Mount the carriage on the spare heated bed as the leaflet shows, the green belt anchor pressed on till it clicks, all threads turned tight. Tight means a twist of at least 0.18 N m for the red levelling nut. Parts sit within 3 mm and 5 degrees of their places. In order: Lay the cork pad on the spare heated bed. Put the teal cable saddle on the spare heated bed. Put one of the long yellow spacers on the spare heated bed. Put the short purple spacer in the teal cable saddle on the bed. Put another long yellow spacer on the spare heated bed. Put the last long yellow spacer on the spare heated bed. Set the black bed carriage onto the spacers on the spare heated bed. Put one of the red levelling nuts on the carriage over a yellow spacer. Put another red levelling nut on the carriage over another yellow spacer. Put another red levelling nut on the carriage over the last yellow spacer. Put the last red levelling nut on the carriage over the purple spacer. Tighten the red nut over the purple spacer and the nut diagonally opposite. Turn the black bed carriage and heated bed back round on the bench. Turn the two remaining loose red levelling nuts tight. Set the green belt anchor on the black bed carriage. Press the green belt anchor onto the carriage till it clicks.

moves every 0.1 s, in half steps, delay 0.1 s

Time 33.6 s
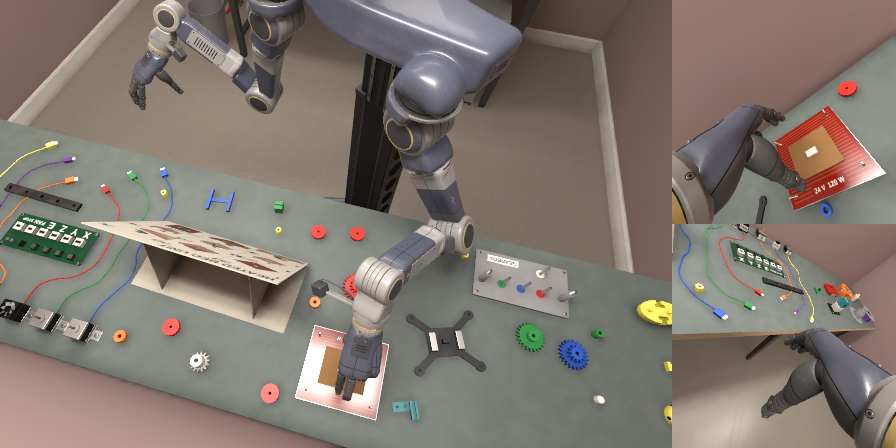C562 R373699458500600500417500445096t515488623i521606624m504606625r487607622l472604602e450696463 L512701274501600498524502597096t515510624i524396625m506395625r490460566l479461559e571688344

hold
Li499500500m500502500
Lt500501500i497499500m499517499
Li494499499m499543486
Lt500502499i493499499m500554462
Lm501537456
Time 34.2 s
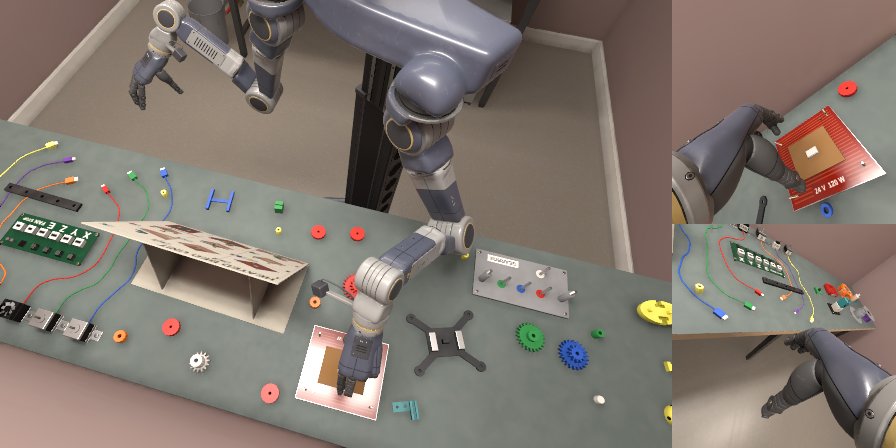C562 R373699458500600500417500445096t515488623i521606624m504606625r487607622l472604602e450696463 L512701274501600498524502597082t515511623i519397625m505430617r490460566l479461559e571688344

Lm501515471
Li499497499
Lm500501493
hold
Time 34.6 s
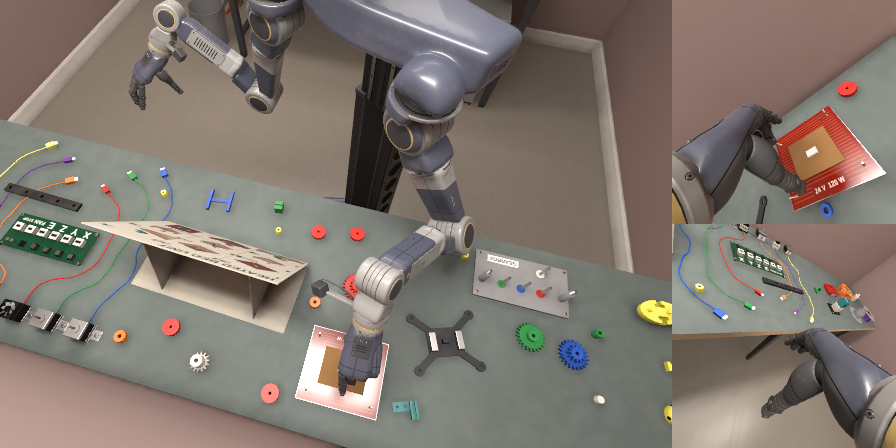C562 R373699458500600500417500445096t515488623i521606624m504606625r487607622l472604602e450696463 L512701274501600498524502597071t515512623i516396624m506456579r490460566l479461559e571688344

hold
hold
Lt501500500
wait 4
R504500476500496500500 L519500491500514500500t500489502i500505502
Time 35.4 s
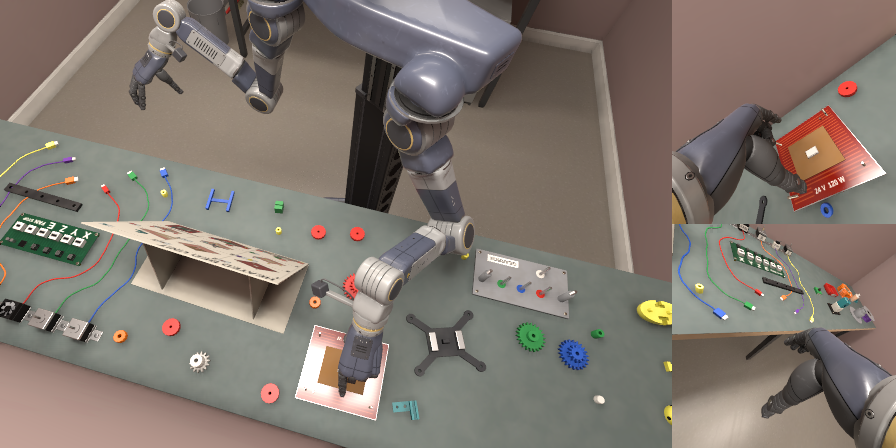C562 R373699458500600500417500445096t515488623i521606624m504606625r487607622l472604602e450696463 L512701274501600498524502597072t515512623i515395624m506456574r490460566l479461559e571688344

R506502450500490500500 L536502481500530500500t500482502i500511502
R510502426500484500500 L544502475499536502500t500484501i500511501
R512502410498480499500 L545502473501536502500t500488500i500512500
R513502402500480500500 L545502473502534501500t499487500i499510500
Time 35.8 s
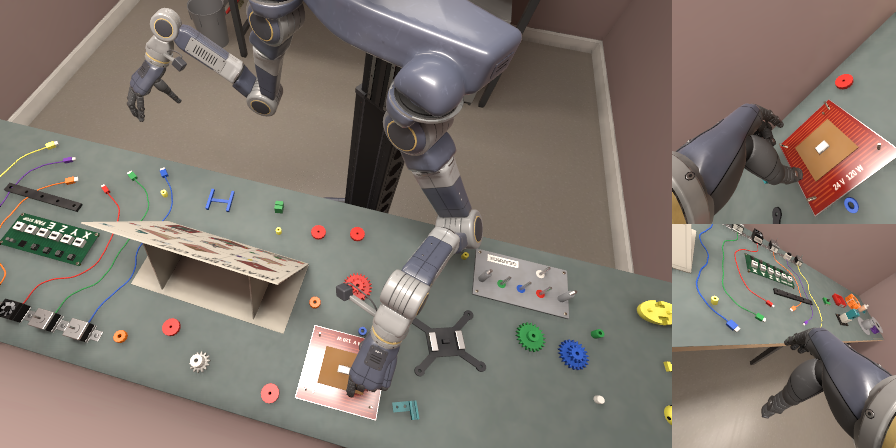C562 R374699445500600500422500437096t515488623i521606624m504606625r487607622l472604602e450697461 L519702269500600498544502590048t516495625i515407626m506456574r490460566l479461559e576686346

R512504397500478500500 L544502475500534500500t499486500i499511500
R512504396498478499500 L544502477500536500500t500494500i500511500e512488493
R512504397498478499500 L544500475500536500500t500498500i500511500e501494488
R512504397499478502500 L542500476500536500500t500498500i500505500e499492481
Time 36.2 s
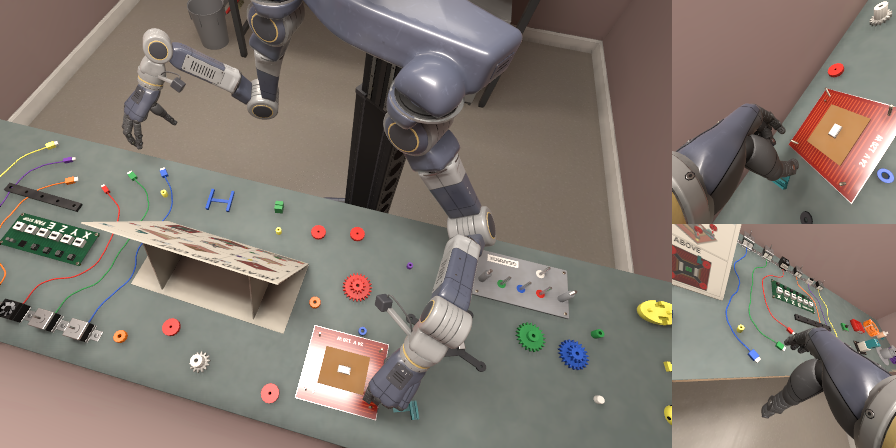C562 R377700422500600500434501425096t515488623i521606624m504606625r487607622l472604602e449697458 L528703263500600499567501575029t515483625i515421626m506456574r490460566l479461559e582682345

R511504399499478502500 L544502477500536500500t500498500i500504500
R511502408498480499500 L544502477500536500500t500501500
R510502418498482499500 L544502475500536500500t501496499i501508499r500500499
R508500434498484501500 L542504476500536500500t500498500i500502500r500501500
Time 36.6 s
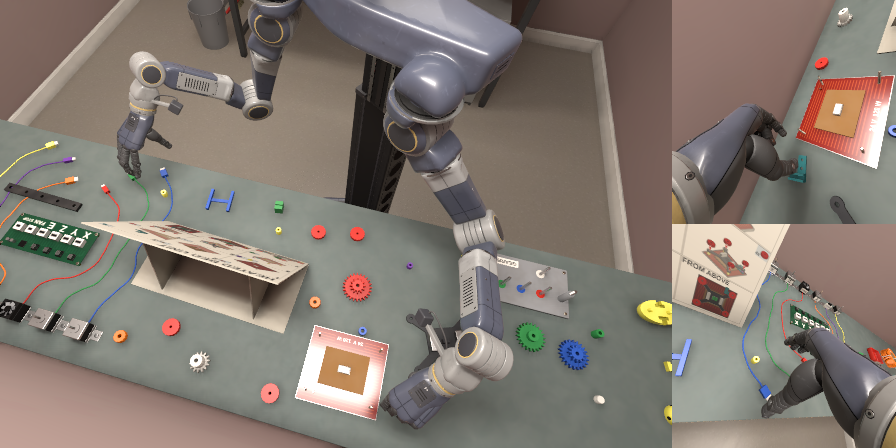C562 R379701400500600501446501416096t515488623i521606624m504606625r487607622l472604602e444696456 L538703258499600499584501554025t515482625i515426626m506456574r490460566l479461559e583678340

R505500452498488499500 L542508476500534500500r500500501
R503500476 L539516480501534498500r500500501
R502500494 L534524482499536498500
R501500502499500502500 L527534487498536499500
